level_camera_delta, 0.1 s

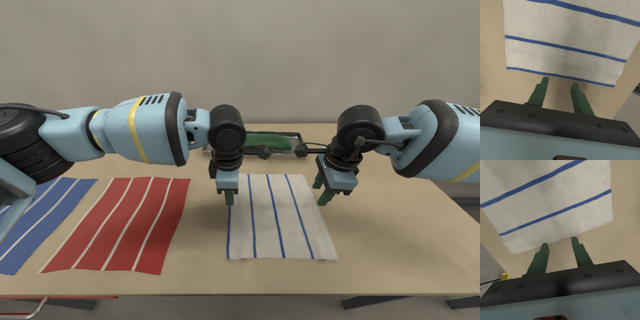R 221 370 261, 0 100 1, 9 -1 100, 44. L -27 372 263, 0 100 1, -1 1 -100, 44. Base. Head 0 43. Camera 1288, 0 68 73, 100 0 0

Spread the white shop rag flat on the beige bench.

R500499494500492500500 L501499493500500500500 B500500500 E500501
